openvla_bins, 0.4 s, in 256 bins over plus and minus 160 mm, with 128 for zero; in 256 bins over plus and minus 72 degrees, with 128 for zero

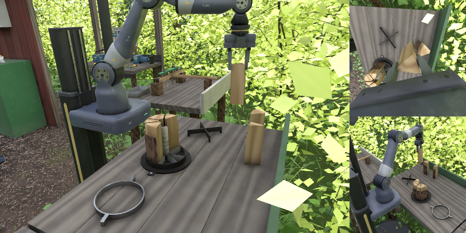R 246 -195 919, 4 93 37, 99 1 -12, 51. Base. Camera 497, -4 -93 -37

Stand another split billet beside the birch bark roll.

65 141 93 129 157 140 94 128 128 128
